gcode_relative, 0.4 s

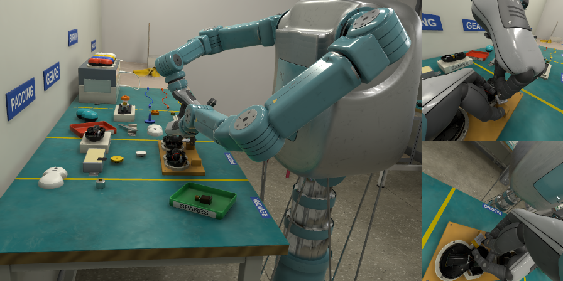R 363 -229 75, 17 -3 -98, -88 44 -17, 0, tips 16 41 124, 17 52 125, 7 45 63. L 369 -226 41, -37 -59 -71, -86 51 3, 23, tips 15 -20 124, 15 -73 126, 7 -43 74. Base. Camera 528 940 431, -20 -93 -31, -98 18 9

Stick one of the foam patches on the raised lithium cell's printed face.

T2 G91 G1 X-0.1 Y-0.3 Z-0.4 A-0.5 B-0.2 C-1.9 S22.8
